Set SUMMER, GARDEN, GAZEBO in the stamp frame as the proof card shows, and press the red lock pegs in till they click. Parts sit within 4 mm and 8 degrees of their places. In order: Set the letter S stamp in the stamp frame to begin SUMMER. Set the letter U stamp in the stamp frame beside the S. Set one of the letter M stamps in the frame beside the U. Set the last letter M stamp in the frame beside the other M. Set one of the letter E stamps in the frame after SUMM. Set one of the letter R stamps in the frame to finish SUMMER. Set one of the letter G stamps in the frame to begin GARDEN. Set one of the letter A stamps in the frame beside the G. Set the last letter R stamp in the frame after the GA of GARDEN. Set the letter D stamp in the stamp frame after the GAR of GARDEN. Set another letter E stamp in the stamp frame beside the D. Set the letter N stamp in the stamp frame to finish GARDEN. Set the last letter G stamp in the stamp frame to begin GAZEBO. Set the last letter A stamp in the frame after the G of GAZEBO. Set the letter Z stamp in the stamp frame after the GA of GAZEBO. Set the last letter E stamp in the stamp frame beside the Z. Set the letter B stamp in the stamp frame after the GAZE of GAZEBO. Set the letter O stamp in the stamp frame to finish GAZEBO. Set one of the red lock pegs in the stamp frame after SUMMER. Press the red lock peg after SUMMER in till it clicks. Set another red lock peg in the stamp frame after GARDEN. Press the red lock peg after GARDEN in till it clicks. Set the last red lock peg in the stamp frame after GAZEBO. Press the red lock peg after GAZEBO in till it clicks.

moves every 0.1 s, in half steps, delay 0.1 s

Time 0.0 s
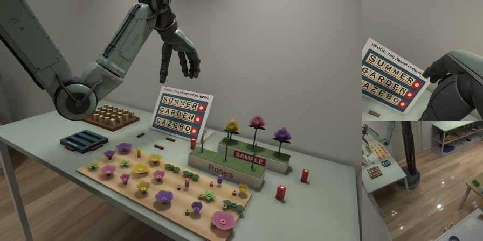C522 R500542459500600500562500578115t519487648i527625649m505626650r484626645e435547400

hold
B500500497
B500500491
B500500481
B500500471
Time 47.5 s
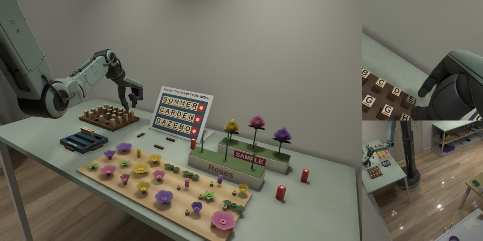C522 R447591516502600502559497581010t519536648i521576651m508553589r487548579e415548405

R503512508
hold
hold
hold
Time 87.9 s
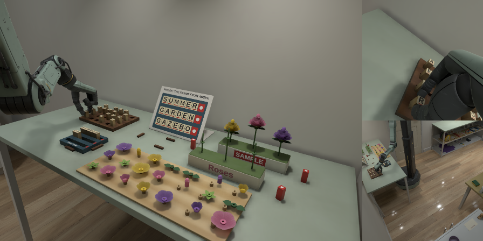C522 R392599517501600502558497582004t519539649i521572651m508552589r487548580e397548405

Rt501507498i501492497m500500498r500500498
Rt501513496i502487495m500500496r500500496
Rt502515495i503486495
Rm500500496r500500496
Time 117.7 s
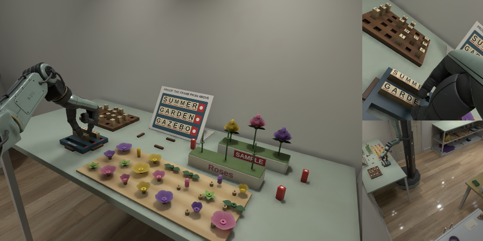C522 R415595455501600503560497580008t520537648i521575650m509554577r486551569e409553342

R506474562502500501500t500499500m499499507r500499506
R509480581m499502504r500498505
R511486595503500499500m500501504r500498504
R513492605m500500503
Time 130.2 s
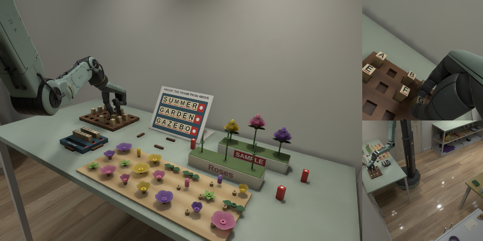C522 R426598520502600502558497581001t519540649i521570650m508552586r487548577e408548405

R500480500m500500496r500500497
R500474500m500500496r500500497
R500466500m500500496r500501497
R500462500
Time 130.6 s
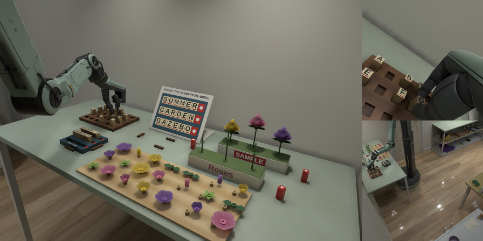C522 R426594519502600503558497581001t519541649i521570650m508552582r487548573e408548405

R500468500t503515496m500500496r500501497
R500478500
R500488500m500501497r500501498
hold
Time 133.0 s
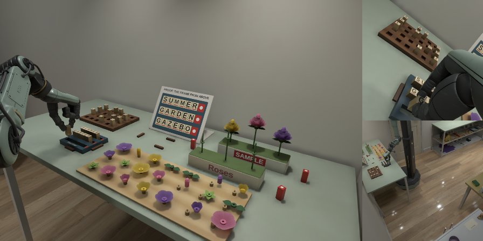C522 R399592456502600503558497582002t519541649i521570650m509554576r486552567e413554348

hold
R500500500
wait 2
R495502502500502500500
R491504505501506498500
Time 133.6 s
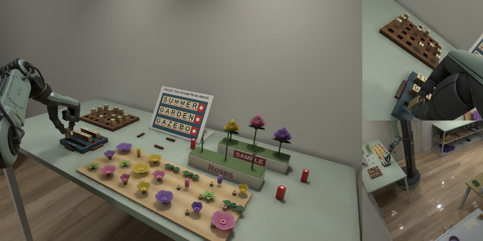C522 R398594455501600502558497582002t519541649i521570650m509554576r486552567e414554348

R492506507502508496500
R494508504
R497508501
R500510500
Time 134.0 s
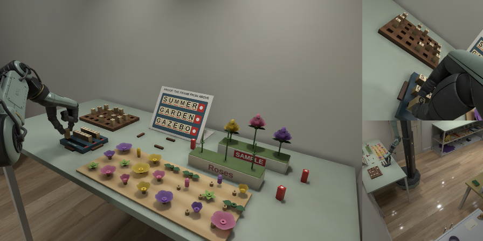C522 R397595456503600503561496579002t519541649i521570650m509554576r486552567e414554350

R500512500
R500512500
R500510500
R500510500
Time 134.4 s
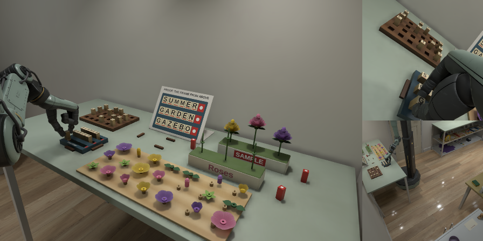C522 R397598457503600503561496579002t519541649i521570650m509554576r486552567e414554350

R500512500
R500510500
R500506500
hold
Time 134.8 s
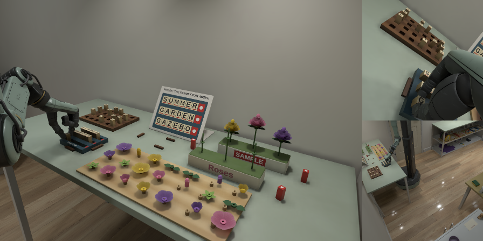C522 R397600457503600503561496579002t519541649i521570650m509554576r486552567e414554350

hold
R499500497t502510497i502489496
Rt500503499i500497499
R499500497t500499500i500501500
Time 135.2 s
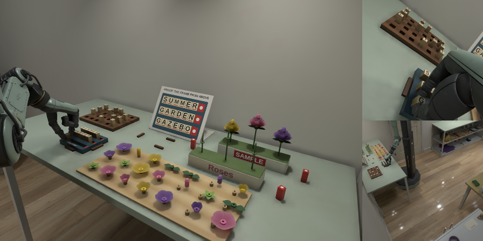C522 R397600456503600503561496579003t519541649i521571650m509554576r486552567e414554349

R499498497
Rt500499500
R498496499t500499500i500500499
R500490500t500496500i499502500
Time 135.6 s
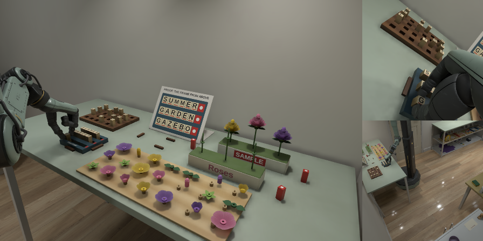C522 R396600456503600503561496579005t519539649i521573651m509554576r486552567e414554349

R500482500i499504500
R500476500
R500470504m500501504r500498505
R502470523500502500500t501500500m500498508r500499506
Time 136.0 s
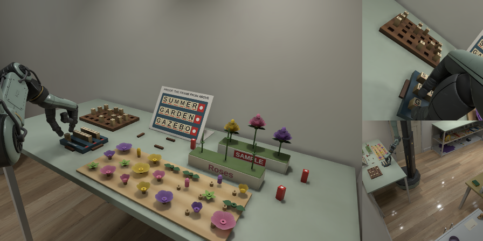C522 R396595456503600503561496579011t519536649i521577651m509554576r486552567e414554350

R505472546i500499500m500499505r500499506
R508478572500502500500m499499507r500499506
R513484592502504501500m499500506r500499506
R515490606503504499500m500500506r500499505
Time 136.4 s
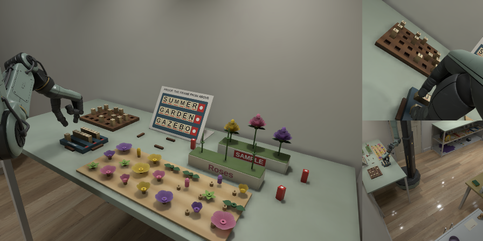C522 R398590468502600503562496578010t519536649i521576651m508553585r487549576e409555359

R515492611503502497500
R516494613
R518496614504500500500
R520496615
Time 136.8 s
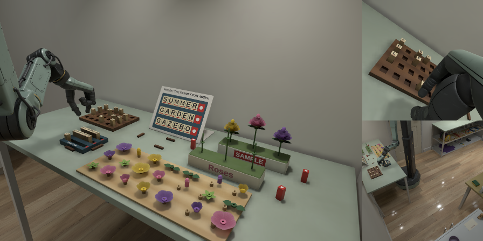C522 R402588496503600505563494577010t520536649i521576651m508553589r487549580e402554386

R520498615504498500500
R518498614504496500500
R519500612
R518504603502496501500
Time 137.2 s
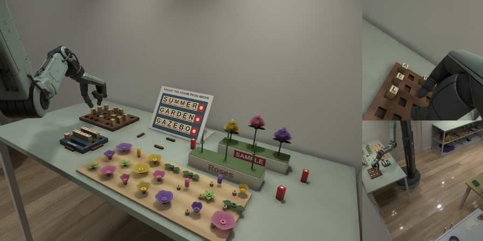C522 R406588518503600506562494578010t520536649i521576651m508553589r487549580e401549402

R515506591502494501500
R513510577502496501500
R510514560499496502500
R506518540496496500500
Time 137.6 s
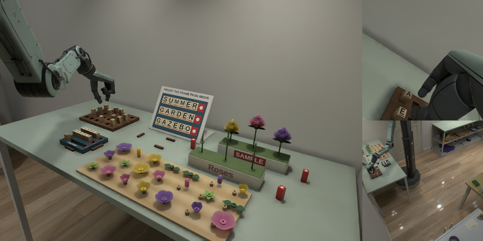C522 R409590539501600504559496580010t520536649i521576651m508553589r487549580e402538423

R504516524496496500500
R500510509
R499504502500500500500
R498500499
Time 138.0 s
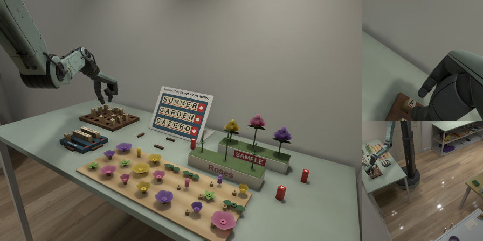C522 R410593542501600502558498581010t520536649i521576651m508553589r487549580e402535427

hold
R498502499
R497508503500498500500
R494516504500496500500
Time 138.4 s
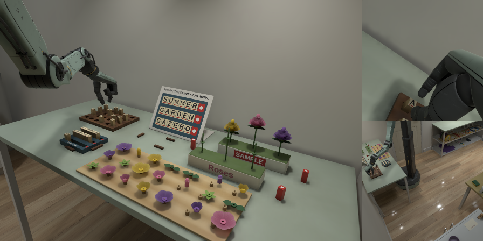C522 R410593542502600502558498581010t520536649i521576651m508553589r487549580e402535427

R494520504
R497522503
R499518502
R500512500
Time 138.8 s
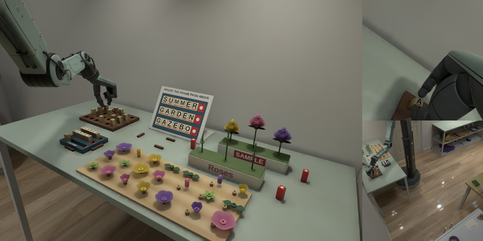C522 R408597543501600502557498582010t520536649i521576651m508553589r487549580e401535428

R500506500
hold
hold
Rt500502500i501496500
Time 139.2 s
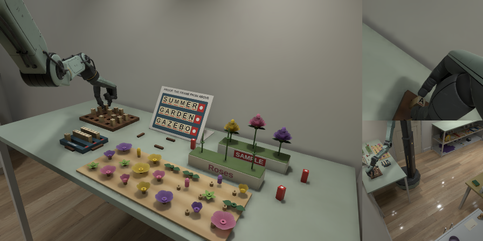C522 R408599543501600502557498582010t520536649i521576651m508553589r487549580e401534429

Rt500505500i501493500
Ri501493500
Rt500505500
Rt500503499i501495498
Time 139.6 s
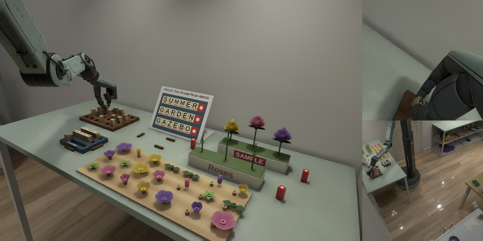C522 R408599543501600502557498582004t520539649i521571651m508553589r487549580e401534429

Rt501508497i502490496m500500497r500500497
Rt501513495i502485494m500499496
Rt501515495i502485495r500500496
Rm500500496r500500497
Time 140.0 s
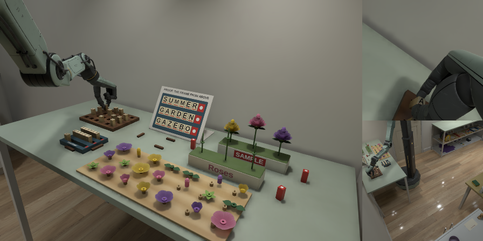C522 R408599543501600502557498582002t519539648i522569650m508552586r487549576e401534429

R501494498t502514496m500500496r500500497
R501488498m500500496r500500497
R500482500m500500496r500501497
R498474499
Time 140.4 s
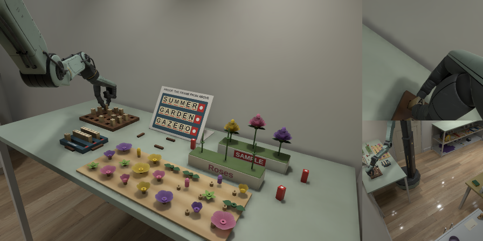C522 R409597543501600502557497582002t519539648i522569650m508552581r487549573e401535428

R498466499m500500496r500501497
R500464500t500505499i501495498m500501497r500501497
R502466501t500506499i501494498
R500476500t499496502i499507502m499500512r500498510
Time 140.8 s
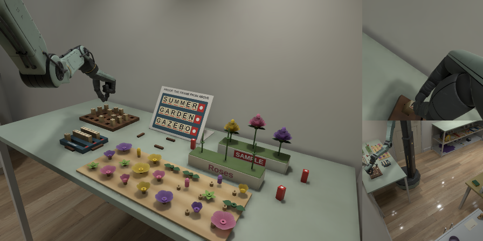C522 R408590543502600502557497582000t520546647i523561648m508553577r487551569e401535428

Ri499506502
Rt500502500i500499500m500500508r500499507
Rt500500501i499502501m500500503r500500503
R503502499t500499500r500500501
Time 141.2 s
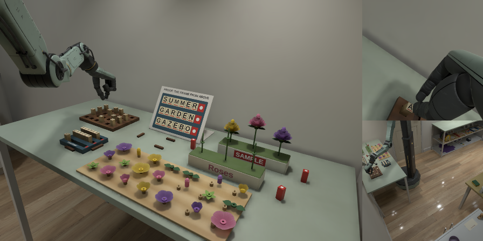C522 R408588542501600502557498582000t520546648i522565649m508552589r487548579e401535428

R506508496500502500500t500496501i499506501
R509518495500504500500t500493500i499507500
R505522498t500493500i499508500
R501520498
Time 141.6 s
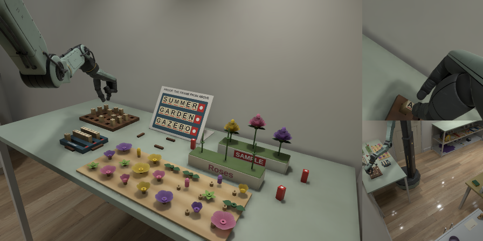C522 R410591542501600502558498581005t519539649i521573650m508552590r487548580e402535428

R499512497t500497500
hold
hold
R498506504
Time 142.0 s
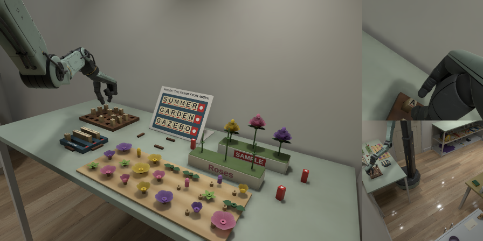C522 R410593542502600502558498581009t519536648i521576650m508552590r487548580e402535427

R496516505
R494522504
R495522502
R497518501
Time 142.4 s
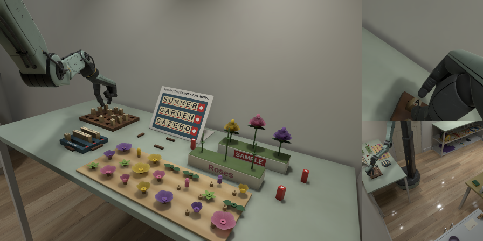C522 R408597543502600502558498581009t519536648i521576650m508552590r487548580e401534429

R500512500
R500506500
hold
hold
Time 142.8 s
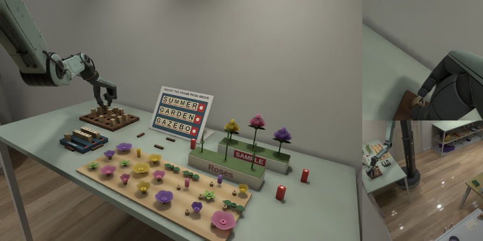C522 R408599543502600502558498581009t519536648i521576650m508552590r487548580e401534429

R501500498t500502500i500498500
Rt500505500i500495500
Ri500495500
Rt500504500i501494500
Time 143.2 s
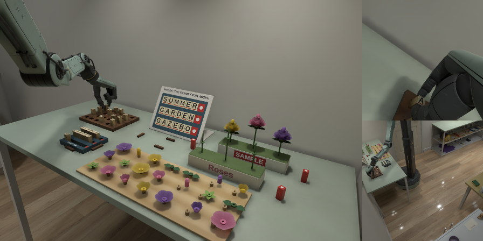C522 R408599543502600502558498581004t519539649i521573650m508552590r487548580e401534429

Rt500502500i500496499
R500500500t501507498i502492497m500500497r500500498
Rt501513496i502487495m500499496r500500496
Rt501515495i502486495
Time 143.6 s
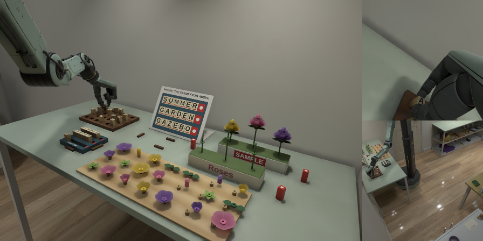C522 R408599543502600502558498581002t519540649i522570650m508552588r487548578e401534429

Rt502515495m500500496r500500496
R500494500m500500496r500500497
R500488500m500500496r500500497
R500482500t502514496m500500496r500501497
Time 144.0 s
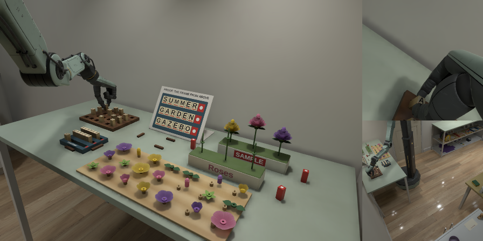C522 R408598543502600502558498581001t519541648i521570650m508552583r487548574e401534429

R500474500
R501466498m500500496r500501497
R500462500
R500468500m500501497r500501497
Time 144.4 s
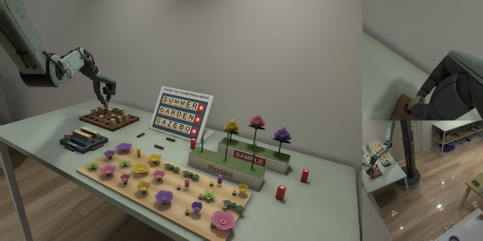C522 R408591543502600502558497581001t519541648i521570650m508552578r487550570e401535428

R500478500
R500488500
Rm500501499r500501499
hold
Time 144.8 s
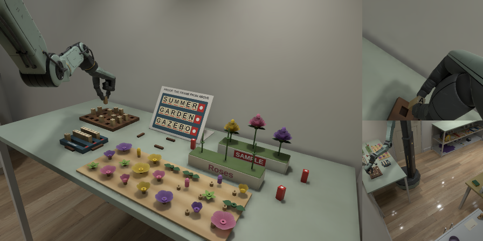C522 R408588543502600502558497581002t519541648i521570650m508554576r487551567e401535428

hold
R499492488504500500500
R499484473509502500500
R497482450507502499500
R493482429505502498500
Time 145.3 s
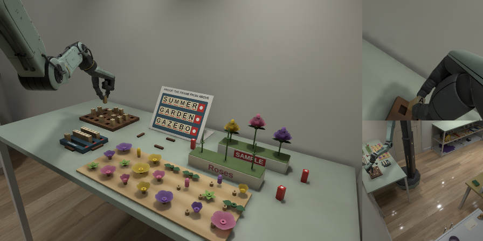C522 R408585539502600506559494581002t519541648i521570650m508554576r487551567e401540421

R494488409503504497500
R491494395
R490496388499502497500
R493498387
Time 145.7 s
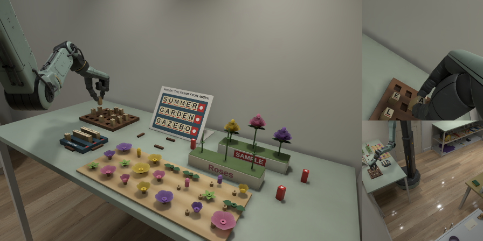C522 R407583518503600509560491579002t519541648i521570650m508554576r487551567e402550401

R491500386498502499500
R492502384496502500500
R492504384
R493506387496500500500
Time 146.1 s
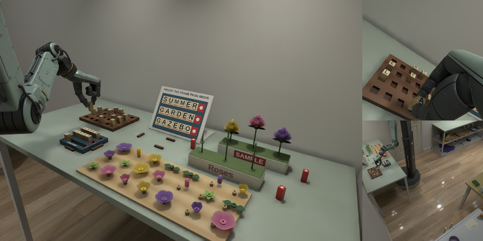C522 R405582496504600509561491579002t519541648i521570650m508554576r487551567e403554384

R492508388496498500500
R493512391494498499500
R492518397493496501500
R493522411493496501500
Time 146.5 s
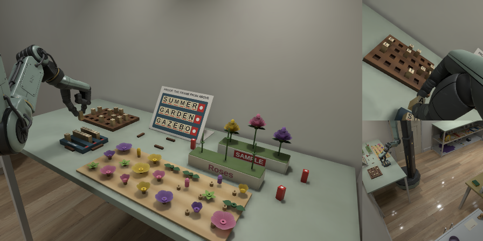C522 R404584472505600507560492579002t519541648i521570650m508554576r487551567e408556362

R493530430495496502500
R492536450495498502500
R494536471497498503500
R495530487498498504500
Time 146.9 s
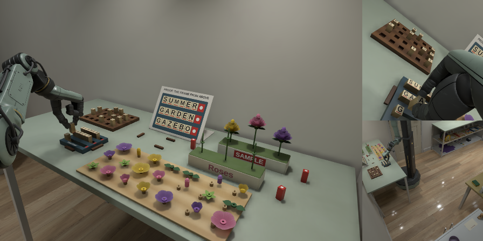C522 R402591455503600503558496581002t519541648i521570650m508554576r487551567e414553346

R498518495
hold
hold
hold
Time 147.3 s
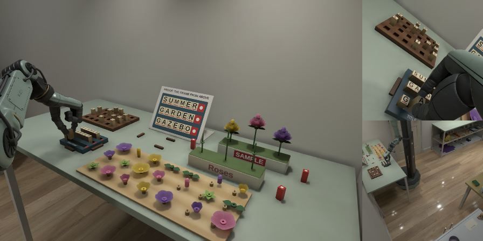C522 R402594454502600503558497582002t519541648i521570650m508554576r487551567e414553344

R497502501497502501500t503515496
R496504505497506503500
R495506506496506505500
R496508505498504504500
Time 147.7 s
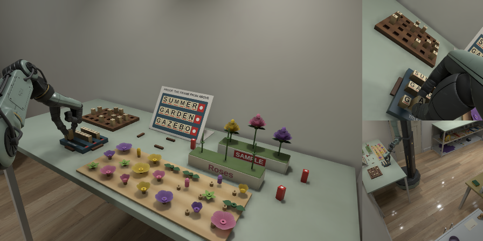C522 R401595454500600501560499580002t520541649i521570650m508554576r487551567e413553346

R497510501
R500510500500500500500
R500510500
R500510500
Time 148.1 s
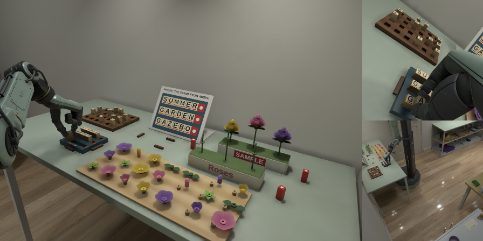C522 R400597454499600500561500579002t520541649i521570650m508554576r487551567e413554347

R500512500
R500512500
R500510500
R500510500
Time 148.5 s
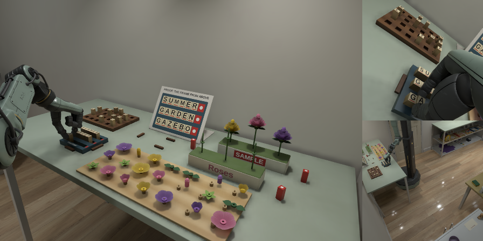C522 R400599454499600500561500579002t520541649i521570650m508554576r487551567e413553347

hold
hold
Rt502514496i502487496
R498502499t501507498i501494498
Rt500499500i500500499
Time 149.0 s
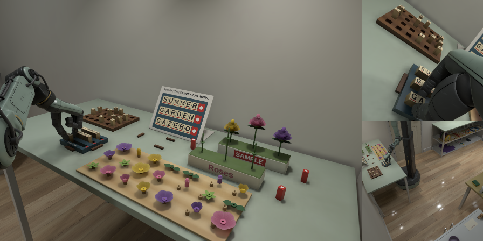C522 R400600454499600500561500579002t520541649i521571650m508554576r487551567e413553347

R499500497i500501500
R499500497t500499500
R499498497t500499500
R500496500i500501500
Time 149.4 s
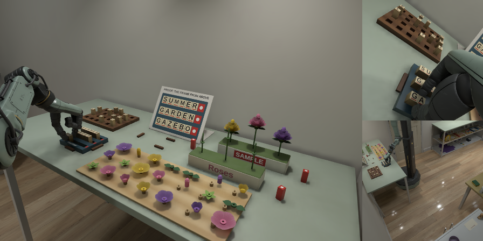C522 R400600454499600500561500579005t519539649i521573650m508554576r487551567e413553346

R500490500t500497500i499503500
R500482500i499503499
R500476500m500500502r500499502
R503470503i500501500r500498506
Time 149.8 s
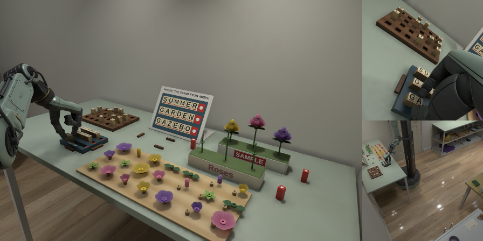C522 R400597454499600500561500579009t519536649i521575650m508554576r487551567e413553347

R512466517m500499508r500499506
R526466534m500499505r500499507
R545472556503500499500m500499508r500499506
R559482573m500500506r500499505
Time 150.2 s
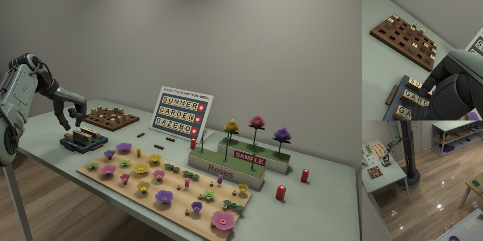C522 R404590459499600501561500579009t519536649i521576650m508553582r487549575e411554350

R568490582503502497500m500500506
R572494586504502495500r500500502
R570498583503500495500
R565504574503498495500
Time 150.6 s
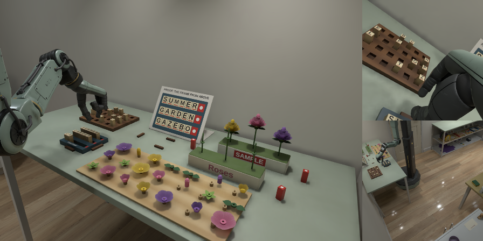C522 R419588478501600503561498579009t519536649i521576650m508552589r487548579e407556365

R553510562
R544514549503496499500
R531518534500494500500
R519520522498494499500
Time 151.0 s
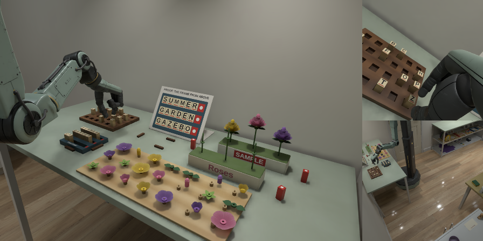C522 R430590490502600503559497581009t519536649i521576650m508552589r487549580e407555377

R508514510
hold
hold
hold
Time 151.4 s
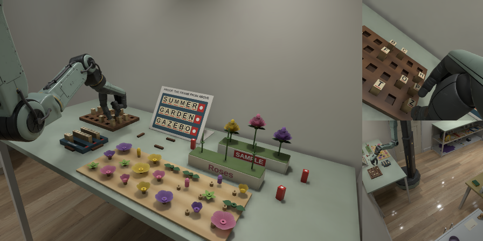C522 R432593492502600502557497582009t519536649i521576650m508552589r487549580e408555380

R495508502
R491516505
R491520505
R497522503
